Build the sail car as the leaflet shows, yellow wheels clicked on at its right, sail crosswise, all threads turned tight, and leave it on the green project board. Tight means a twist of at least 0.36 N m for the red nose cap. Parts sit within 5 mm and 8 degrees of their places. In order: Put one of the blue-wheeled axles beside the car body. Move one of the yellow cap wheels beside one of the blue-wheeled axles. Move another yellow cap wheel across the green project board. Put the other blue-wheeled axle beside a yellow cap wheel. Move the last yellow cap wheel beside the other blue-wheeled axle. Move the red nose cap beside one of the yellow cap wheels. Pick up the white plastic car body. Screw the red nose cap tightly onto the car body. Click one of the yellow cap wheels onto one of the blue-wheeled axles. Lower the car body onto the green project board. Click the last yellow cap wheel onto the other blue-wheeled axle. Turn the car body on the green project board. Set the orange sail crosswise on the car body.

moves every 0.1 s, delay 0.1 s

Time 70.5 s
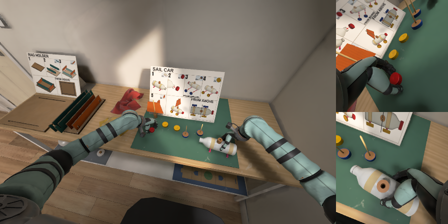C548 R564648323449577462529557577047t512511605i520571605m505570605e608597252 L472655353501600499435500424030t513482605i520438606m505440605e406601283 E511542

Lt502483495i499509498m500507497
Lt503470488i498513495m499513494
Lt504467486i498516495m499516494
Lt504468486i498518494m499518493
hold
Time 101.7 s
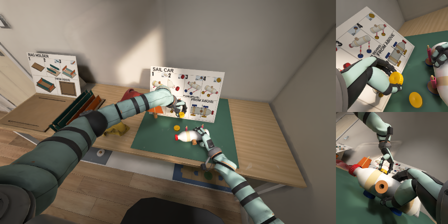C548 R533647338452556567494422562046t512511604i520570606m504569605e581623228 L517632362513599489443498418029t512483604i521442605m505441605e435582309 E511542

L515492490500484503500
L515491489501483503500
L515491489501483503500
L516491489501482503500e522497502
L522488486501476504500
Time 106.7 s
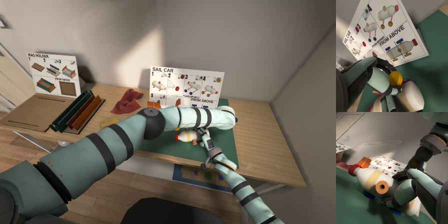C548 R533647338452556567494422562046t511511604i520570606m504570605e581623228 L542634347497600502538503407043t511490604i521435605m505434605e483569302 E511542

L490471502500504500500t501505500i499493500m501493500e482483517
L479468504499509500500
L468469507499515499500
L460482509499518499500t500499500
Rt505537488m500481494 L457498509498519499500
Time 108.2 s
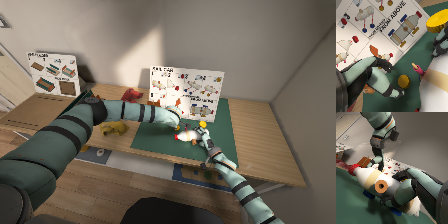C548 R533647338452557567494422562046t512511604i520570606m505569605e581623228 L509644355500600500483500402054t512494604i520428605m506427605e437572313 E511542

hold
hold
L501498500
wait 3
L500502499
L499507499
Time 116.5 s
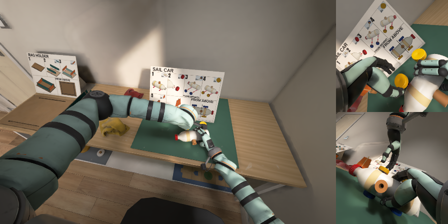C548 R533647338452556567494422562046t513511604i520570606m505569605e581623228 L519626346503600503487503401051t513493604i520430605m505430605e442564316 E511542

L472460518498501492500t500499500
L464459524497501490500
L460460527497501489500
L459468528497501488500
L459480529497501488500
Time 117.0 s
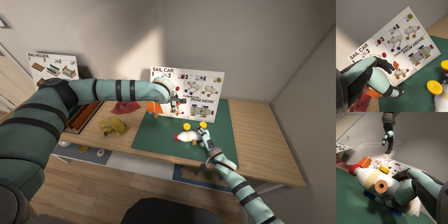C548 R533647338452557567494422562046t513511604i520570606m505569605e581623228 L501606359522598498485501401050t513492604i520430605m506430605e417554313 E511542

L457496531497502487500
L456511531497502487500
L456521530497501487500
L459524528498501488500
L468518522499500491500e493511494
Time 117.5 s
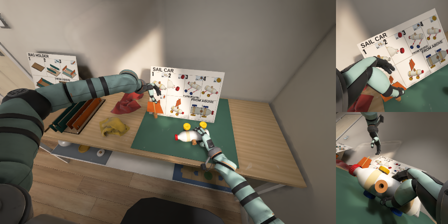C548 R533647338452557567494422562046t513511604i520570606m505569605e581622228 L477613377546589491482500402050t513492604i520430605m506430605e403559305 E511542

L480511513500500494500
L491505506
hold
L501499498500500500500
hold
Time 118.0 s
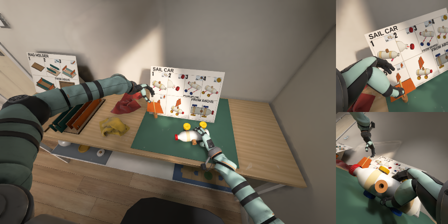C548 R533647338452557567494422562046t513511604i520570606m505569605e581623228 L473615379549587491482500402050t513492604i520430605m506430605e402561304 E511542

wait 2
L500498499
R500498499 L501500499t500494500i500505500m500505500
R500496499 L503502498
R501494499 L505506498i500505500
R501492499 L507511498t500495500i500505500m500504500
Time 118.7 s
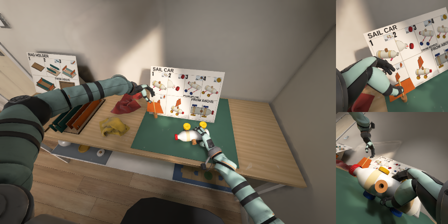C548 R533646338452557567494422562046t513511604i520570606m505569605e582622228 L474617379549587491482500402041t513487604i520434605m506434605e403562304 E511542

R500492499 L509514497i500505500m500504500
R500493499 L510516497t500496500m500504500
R501495499 L510516497i500501500m500501500
R501497499501500501500 L511516497t501486498i499506499m500506499
R500498499 L509514497t500499500i500501500m500501500
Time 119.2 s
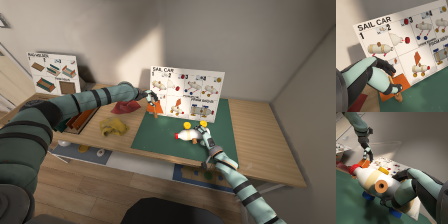C548 R534643338452556567494421562046t513511604i520570606m505569605e582622228 L479627378549587491482500402030t513481604i520439605m506439605e407568305 E511542

L508512497t501487497i500507499m500507498
L506508498500500500500t499505501i501498501m500498501
L504505498m500498501
L502502498
Rt502537488i499480497m499482495
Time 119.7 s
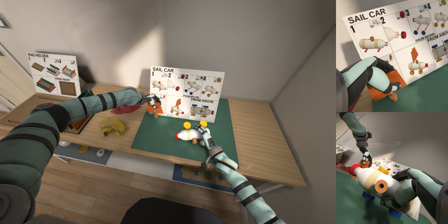C548 R533643338451556567495421561046t513511604i520570606m505569605e582622228 L482632378549587491482500402028t512480604i520440606m506440605e410571306 E511542

Lt500502500
hold
hold
hold
Lt500497500i500504500m500503500
Lt500495500i500506500m500505500
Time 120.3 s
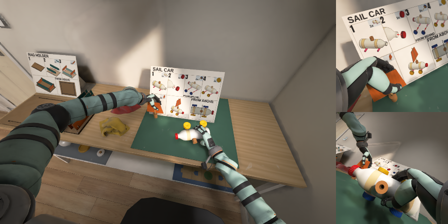C548 R533643338451556567495421561046t511511604i521570606m504569605e582622228 L482632378549587491482500402029t512482604i520440606m506440605e410571306 E511542

Li500506500
Lt500496500i500507500m500505500
Lt500496500i500506500m500505500
Rt505537488 Li500507499m500505500
Lt500496500i500507499m500505500
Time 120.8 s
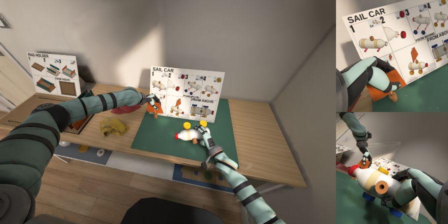C548 R533643338451556567495421561046t511511604i521570606m504569605e582622228 L482632378549587491482500402015t513476604i520449606m506447605e410571306 E511542

Lt500496500i500506500m500505500
Lt500496500i500505500m500505500
Lt500496500i499504500m500505500
Lt500496500m500505500
Lt500496500m500505500
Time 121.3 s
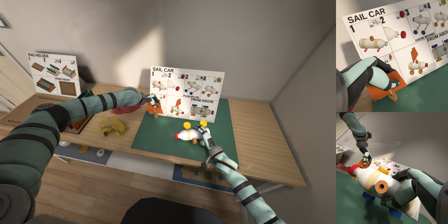C548 R533643338451556567495421561046t512511604i521570606m504569605e582622228 L482632378549587491482500402003t513471604i520457606m506454605e410571306 E511542

Lt500495500
Lt500497499i500502499m500502499
Lt501492497i499505498m499503497
Lt501487495i498507497m499506496
hold
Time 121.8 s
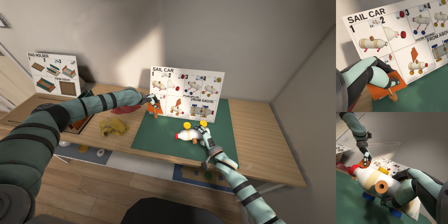C548 R533643338451556567495421561046t512511604i521570606m504569605e582622228 L482632378549587491482500402000t513468604i520458605m505457605e410571306 E511542

Li498507497
hold
hold
R500494499
R500490499498500500500
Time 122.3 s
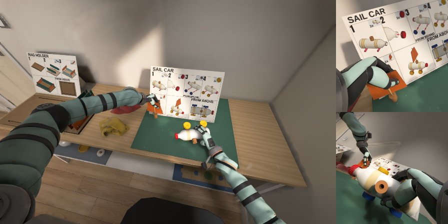C548 R533643338452556567495421562046t512511604i521570606m504569605e582622228 L482632378549587491482500402000t512468604i520458605m506457605e410571306 E511542

R501487498493500500500
R501486497488501499500
R502489496481501499500
R502492495474501499500
R502494495470502499500
